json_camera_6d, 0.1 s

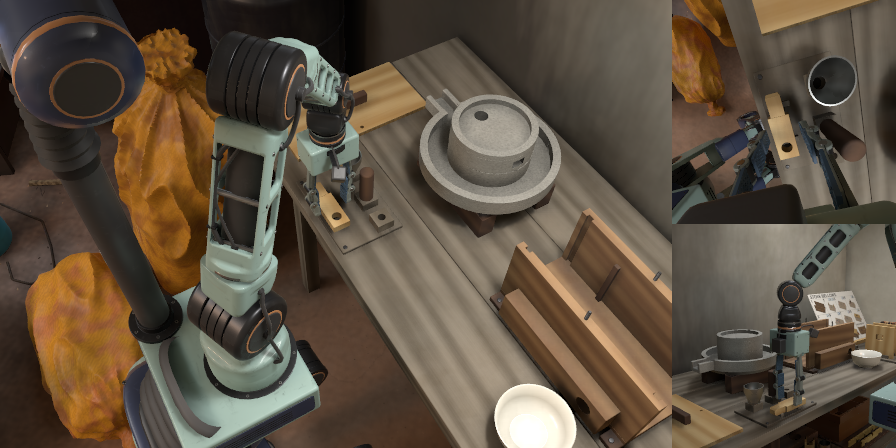R -11 -50 1291, 2 58 81, 88 -40 26, 54. Base. Camera 1070, -2 -59 -81
{"arm": {"position": [-0.011, -0.050, 1.291], "rotation": [-0.480, -0.707, 0.518, 0.877, -0.402, 0.264], "gripper": 0.054}, "base": [0.000, 0.000, 0.000]}

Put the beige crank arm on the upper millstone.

{"arm": {"position": [-0.013, -0.047, 1.295], "rotation": [-0.479, -0.708, 0.518, 0.877, -0.401, 0.263], "gripper": 0.054}, "base": [0.000, 0.000, 0.000]}
